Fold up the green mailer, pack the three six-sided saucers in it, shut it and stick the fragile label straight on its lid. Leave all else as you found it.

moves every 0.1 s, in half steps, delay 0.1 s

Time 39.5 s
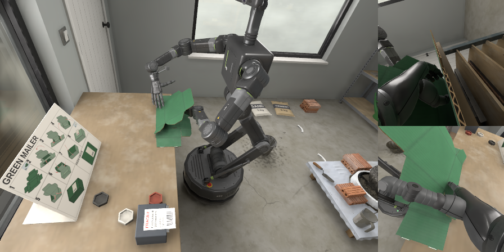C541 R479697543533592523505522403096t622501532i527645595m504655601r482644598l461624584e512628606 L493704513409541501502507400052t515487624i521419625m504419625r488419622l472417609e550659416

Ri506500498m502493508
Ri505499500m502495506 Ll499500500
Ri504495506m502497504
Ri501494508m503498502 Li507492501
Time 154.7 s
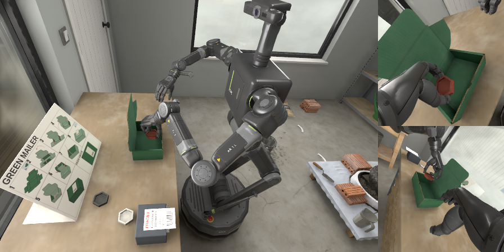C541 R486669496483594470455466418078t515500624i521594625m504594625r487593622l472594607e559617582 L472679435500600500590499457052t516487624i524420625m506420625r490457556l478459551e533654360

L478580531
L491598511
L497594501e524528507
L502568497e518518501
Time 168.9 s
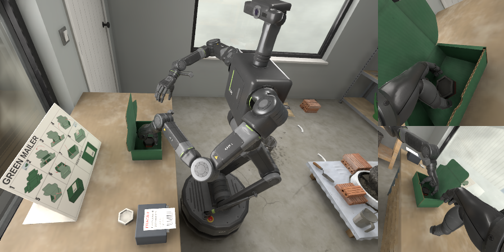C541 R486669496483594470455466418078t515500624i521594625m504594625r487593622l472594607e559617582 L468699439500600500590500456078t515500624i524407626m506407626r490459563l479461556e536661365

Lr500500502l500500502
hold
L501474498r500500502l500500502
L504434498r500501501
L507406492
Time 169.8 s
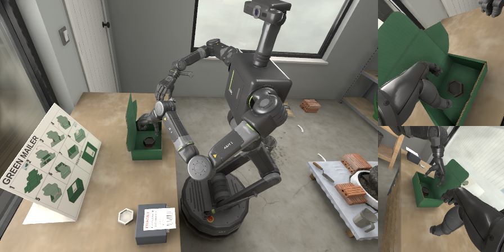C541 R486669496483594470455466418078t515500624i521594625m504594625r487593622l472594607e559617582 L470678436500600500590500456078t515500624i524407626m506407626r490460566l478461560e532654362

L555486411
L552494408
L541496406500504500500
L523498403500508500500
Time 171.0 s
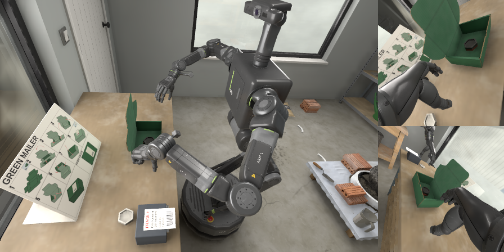C541 R486669496483594470455466418078t515500624i521594625m504594625r487593622l472594607e559617582 L474675375500600500579500438078t515500624i524407626m506407626r490460566l478461560e560638324

L470502403500518500500
L468502402499518502500
L467502403499518502500
L468510406498516499500
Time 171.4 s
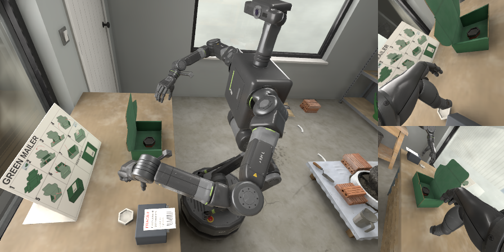C541 R486669496483594470455466418078t515500624i521594625m504594625r487593622l472594607e559617582 L468675357500600501572500430078t515500624i524407626m506407626r490460566l478461560e558637324

L469520409498516499500
L477544427497512501500
L488574461499506502500
L497574485
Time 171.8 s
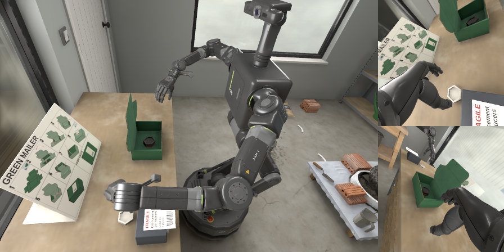C541 R486669496483594470455466418078t515500624i521594625m504594625r487593622l472594607e559617582 L461682338500600501563500422078t515500624i524407626m506407626r490460566l478461560e549637329

L500540496
hold
hold
L501522498
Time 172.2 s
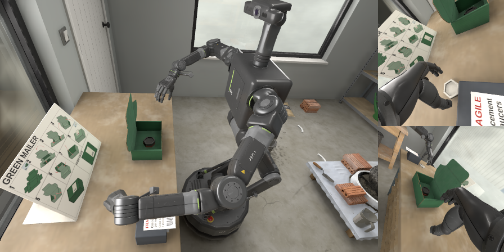C541 R486669496483594470455466418078t515500624i521594625m504594625r487593622l472594607e559617582 L461690337500600501563501422078t515500624i524407626m506407626r490460566l478461560e549639330

L500548496
L501562498
L501554498
L501534498
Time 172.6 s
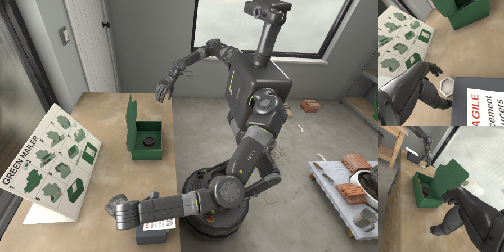C541 R486669496483594470455466418078t515500624i521594625m504594625r487593622l472594607e559617582 L461698336500600500563500422078t515500624i524407626m506407626r490460566l478461560e547642333

hold
hold
hold
hold
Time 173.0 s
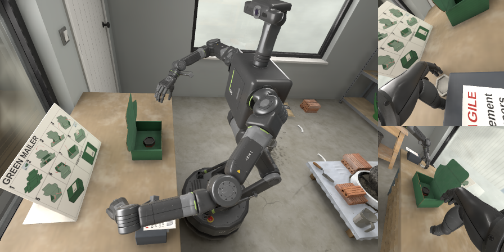C541 R486669496483594470455466418078t515500624i521594625m504594625r487593622l472594607e559617582 L461703336500600500563500422078t515500624i524407626m506407626r490460566l478461560e547643334

Lt500497500i500502500m500502500
L502500501t500495500i500504500m500505500
Lt500495500i500504500
Lt500495500i500505500m500505500
L500498500t500495500i500505500m500505500
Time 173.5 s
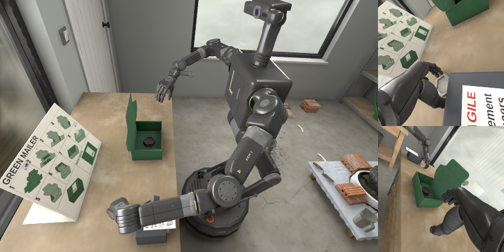C541 R486669496483594470455466418078t515500624i521594625m504594625r487593622l472594607e559617582 L461703336500600500563500422069t515495624i524411625m506411626r490460566l478461560e547643334

Lt500495500i500505500m500505500
Lt500496500i500505500m500505500
Lt500496500i500505500m500505500
Lt500496500i500505500m500505500
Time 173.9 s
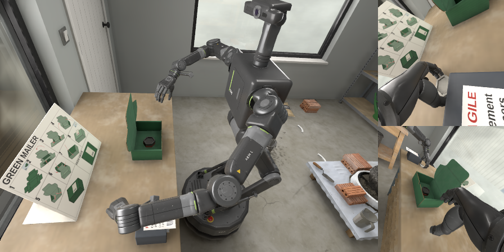C541 R486669496483594470455466418078t515500624i521594625m504594625r487593622l472594607e559617582 L461703336500600500563500422057t515489624i524418625m506418626r490460566l478461560e547643334

Lt500496500i500505500m500506500
Lt500498500i500501500m500501499
Lt500492500i499503500m500503499r500499499l501500499
Lt500486498i499505499m500505498r500500497l501500497
Lt501484498i499506499m500507498
Li500508499m500508498r500500497
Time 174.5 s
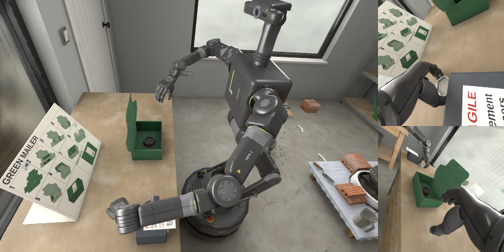C541 R486669496483594470455466418078t515500624i521594625m504594625r487593622l472594607e559617582 L461703336500600500563500422053t515488625i523419626m506420625r490460565l479461559e547643334

Lr500500497l501499497
L502500501r500500497
Lm500508499r500500497
L500500500r500500497l500500498
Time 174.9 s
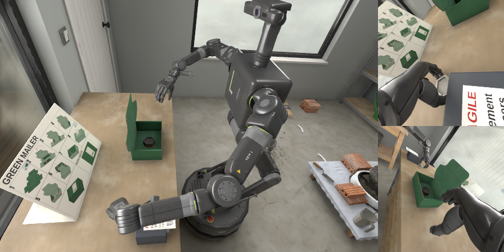C541 R486669496483594470455466418078t515500624i521594625m504594625r487593622l472594607e559617582 L461703336500600500563500422052t515487624i524420625m506420625r490460561l479460555e547643334

L500502500
Lt501485498r500499498l500500498
hold
hold
L503458499r499499499l500499499e511482481
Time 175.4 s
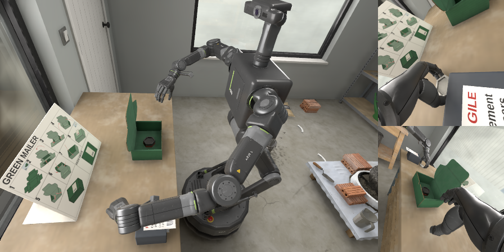C541 R486669496483594470455466418078t515500624i521594625m504594625r487593622l472594607e559617582 L461703336500600500563500422052t515487624i524420625m506420625r491459558l479460552e546643334

L503414499
L502390501500498500500
L505394512r500499499l500499499
L514412540500494500500
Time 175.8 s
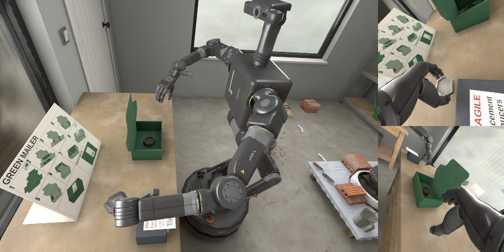C541 R486669495483594470455466418078t515500624i521594625m504594625r487593622l472594607e559617582 L461690336500600500563500423052t515487624i524420625m506420625r490459557l479459551e549638330

L523436568500488500500
L532466589500484500500
L534486598500484500500
L536494603503484499500e527504488
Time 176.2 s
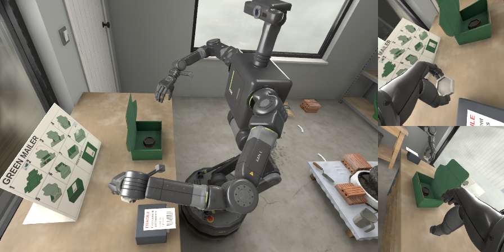C541 R486669496483594470455466418078t515500624i521594625m504594625r487593622l472594607e559617582 L466676351500600499570499429052t515487624i524420625m506420625r490458556l478458551e558636324

L534494602503484499500
L534496602503482499500
L536496603502482501500
L534496602500484500500
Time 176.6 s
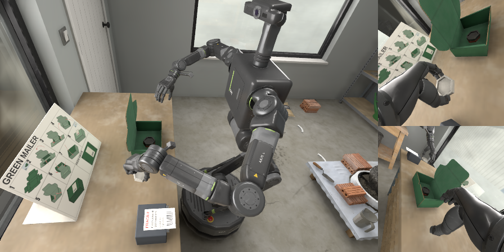C541 R486669496483594470455466418078t515500624i521594625m504594625r487593622l472594607e559617582 L473675373500600500578500438052t515487624i524420625m506420625r490458556l478458551e560638323

L534494602501484498500
L534494599503482499500
L534496602503482499500
L527498603500484500500
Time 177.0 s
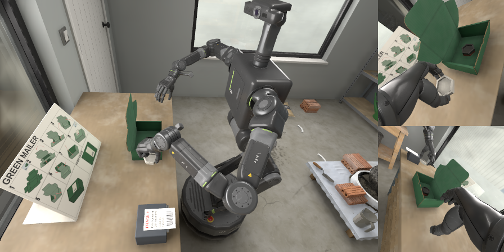C541 R486669496483594470455466418078t515500624i521594625m504594625r487593622l472594607e559617582 L481674394500600500585500448052t515487624i524420625m506420625r490458556l478458551e555644329

L516498601500486500500
L494500600500490500500
L472506599
L454508594
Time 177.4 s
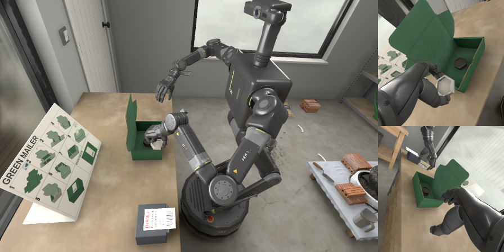C541 R486669496483594470455466418078t515500624i521594625m504594625r487593622l472594607e559617582 L482675416500600500590500456052t515487624i524420625m506420625r490458556l478458551e543652344

L449512591500500500500
L448526583
L455544571
L473570544
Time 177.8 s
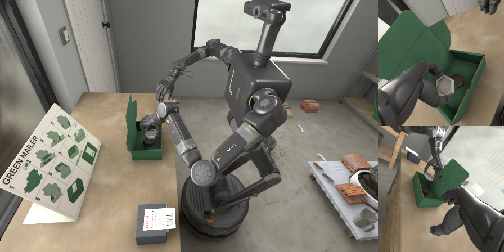C541 R486669496483594470455466418078t515500624i521594625m504594625r487593622l472594607e559617582 L472678433500600500590500456052t515487624i524420625m506420625r490458556l478458551e534654358

L488586516e514526520
L498570499e519520504
L500536496
L502516497
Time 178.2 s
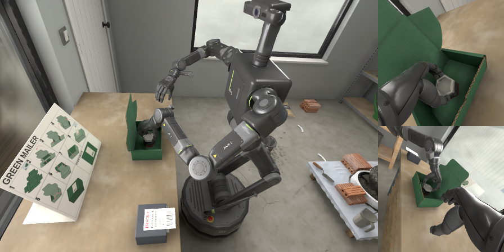C541 R486669496483594470455466418078t515500624i521594625m504594625r487593622l472594607e559617582 L468694439500600500590500456052t515487624i524420625m506420625r490458556l478458551e535658364

L502512497
hold
L501502498
hold
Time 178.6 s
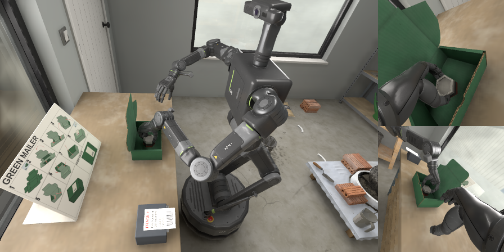C541 R486669496483594470455466418078t515500624i521594625m504594625r487593622l472594607e559617582 L468696439500600500590500456052t515487624i524420625m506420625r490458556l478458551e535659364

hold
R497498501498504496500 L502500497t501489499i499506500m500506499r500499500
R493498501497510494500 Lt500496500i500502500m500502500
R492498502496512491500 L501498498t500501500i500499500m500499500r500501500
R492498502495512493500 L501492498t500501500i500499500m500499500r500501500
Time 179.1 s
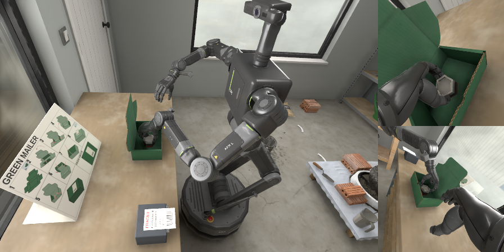C541 R485669496485594469450466421078t515500624i521594625m504594625r487593622l472594607e559617582 L468696439500600500590500456053t516488624i524419625m506420626r490457556l478458551e535659364

R492498502495512493500 L501460498t500502500i500498500m500498500
R494500503496510491500 L503424495t500502500i500498500m500498500
R494498503494510490500 L510406487t500505500i500494500m500494500r500500502l500501501
R493498505493512492500 L518414471t500510500i500490500m500489500r500500504l501503503
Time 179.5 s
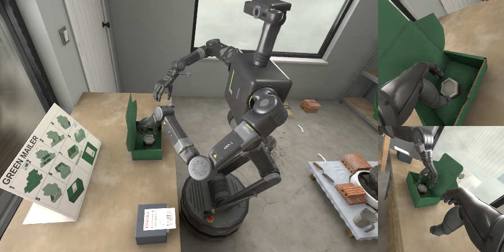C541 R483669497489594467442467426078t515500624i521594625m504594625r487593622l472594607e559617581 L469685439500600500590500456058t516490624i524417625m506417626r490458556l478458551e534657364

R492498502495512493500 L531440449i500491500r500501503l500502505
R492498502496512491500 L544466431r500501506
R493498501496512491500 L550484420l500500502e542490425
R494498503495512493500 L551492418r500501504l500499503e550488423
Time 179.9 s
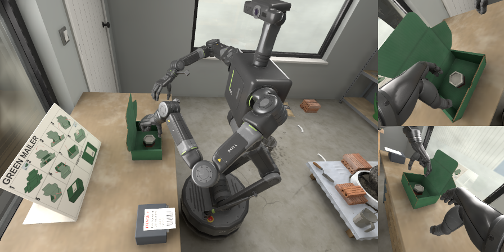C541 R481669498492593463432468434078t515500624i521594625m504594625r487593622l472594607e558617581 L477674425499600500590501456077t515500624i524407625m506407626r490459563l478461556e538652350

R494498503495510493500 L550496420r500500502e557486427
R493498505496510491500 L548496419503498499500r500500502l500500503
R493500505496512491500 L534494420513496501500
R491500504495512493500 L519490421524494502500l501500501
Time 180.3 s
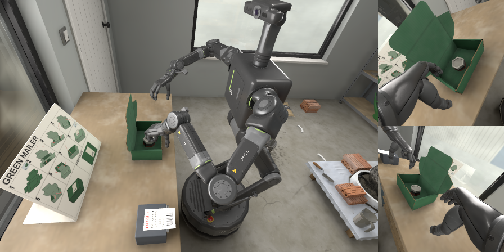C541 R480669499495592461425470441078t515500624i521594625m504594625r487593622l472594607e558617581 L486674409499600504590503457078t515500624i524407625m506407626r490460565l478461559e552649335

R492498502495512493500 L510488421529492505500l501500501
R492498502495512493500 L509488423531490506500
R491498504496512491500 L509490423532490504500
R493498505496510491500 L508490424532492504500
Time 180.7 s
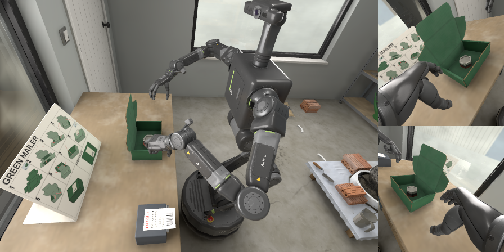C541 R478669500497590458419473449078t515500624i521594625m504594625r487593622l472594607e558617581 L488671394495596526593515465078t515500624i524407625m506407626r490460566l479461560e571641321

R493500505495510493500 L509490423531492506500
R491500504495510493500 L509490427531490506500
R494500503497508494500 L503492454
L500496484506498501500
